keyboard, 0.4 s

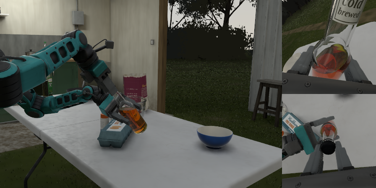R -107 158 935, 44 77 46, 64 9 -76, 29. L -29 258 991, 82 28 -51, -55 64 -53, 64. Camera 434, 0 18 98, 100 -1 0

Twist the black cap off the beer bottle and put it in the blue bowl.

R> d4 r1 s4 k16 q27 l16 x29 L> x10
